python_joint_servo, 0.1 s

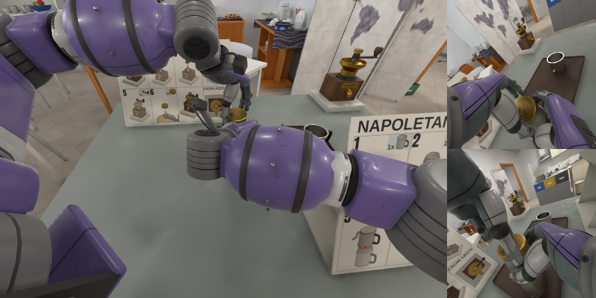R joints 115 -14 -99 90 -162 93 -11, 516 263 119, 54 66 -53, 77 -63 0, 54, tips 16 11 125, 24 80 125, 7 80 126, -10 43 56. L joints 148 71 -105 122 71 -71 56, 516 264 167, 0 0 -100, -100 -3 0, 75, tips 14 -2 124, 24 -92 126, 6 -92 125, -10 -40 66. Torso joints 329. Base. Head 37 43. Camera 179 50 413, 58 44 -69, 60 -80 0
right.servo_j([2.013, -0.248, -1.729, 1.578, -2.827, 1.621, -0.199])
right.gripper.move(0.054)
right.move_thumb(0.016, 0.011, 0.125)
right.move_index(0.024, 0.080, 0.125)
right.move_middle(0.007, 0.080, 0.126)
right.move_ring(-0.010, 0.043, 0.056)
left.servo_j([2.576, 1.237, -1.827, 2.122, 1.239, -1.234, 0.980])
left.gripper.move(0.075)
left.move_thumb(0.014, -0.002, 0.124)
left.move_index(0.024, -0.092, 0.126)
left.move_middle(0.006, -0.092, 0.125)
left.move_ring(-0.010, -0.040, 0.066)
torso.move(0.329)
base.move(0.000, 0.000, 0.000)
head.move(0.645, 0.758)

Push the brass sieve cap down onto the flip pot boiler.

right.servo_j([2.013, -0.249, -1.728, 1.577, -2.826, 1.622, -0.199])
right.gripper.move(0.039)
right.move_thumb(0.018, 0.050, 0.115)
right.move_index(0.022, 0.061, 0.122)
right.move_middle(0.007, 0.061, 0.121)
left.servo_j([2.576, 1.237, -1.827, 2.122, 1.239, -1.234, 0.979])
left.gripper.move(0.066)
left.move_thumb(0.015, -0.007, 0.124)
left.move_index(0.024, -0.088, 0.126)
left.move_middle(0.006, -0.087, 0.125)
left.move_ring(-0.010, -0.040, 0.065)
